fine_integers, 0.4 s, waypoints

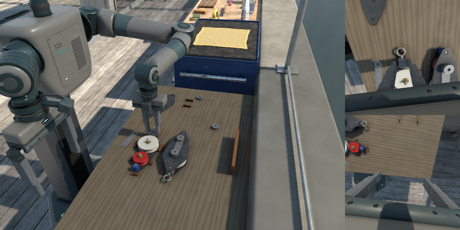R 410 -470 262, 0 0 -100, 0 -100 0, 128. L 462 -32 40, 0 0 -100, 100 5 0, 34. Base. Camera 834 -784 739, -28 75 -60, 95 32 -4
40965,-47032,26240,-31388,-8,40,12800,46182,-3237,4012,21686,22711,-26,3362,0,0,0

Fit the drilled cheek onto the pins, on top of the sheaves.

40995,-47016,26225,-31399,-9,22,12800,44863,4690,8014,21679,22713,5,7362,-17,24,-1
